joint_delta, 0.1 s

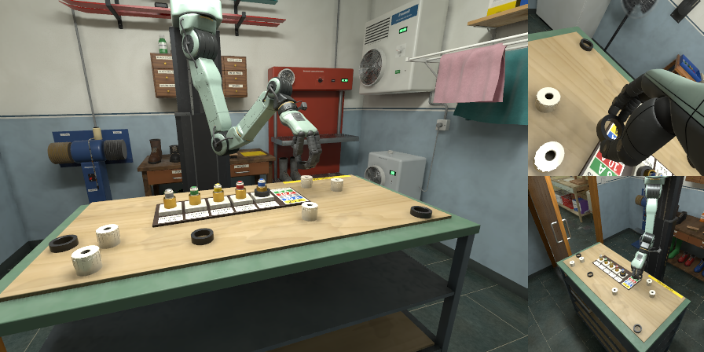R joints -34 11 122 -15 -98 19, 524 260 124, 0 1 -100, 99 16 0, 42, tips 20 25 148, 31 86 150, 8 87 150, -14 51 67. Torso joints 685. Base. Camera 1236 -121 300, -91 31 -27, 32 95 -2

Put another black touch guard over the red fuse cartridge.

R561472539525496460485t501512498i499495499m500493498r500499501 B500500500
